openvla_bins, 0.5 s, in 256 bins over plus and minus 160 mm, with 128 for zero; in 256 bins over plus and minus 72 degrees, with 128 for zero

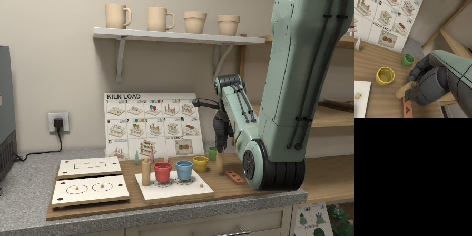R 154 99 1029, -2 97 25, 21 -24 95, 18, tips 20 38 149, 30 75 150, 8 75 150, -13 51 67. Base. Camera 426, 4 -98 -20

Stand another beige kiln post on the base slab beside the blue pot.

84 138 53 129 159 133 7 128 128 128 128 128 128 128 128 128 128 128 128 128 128 128
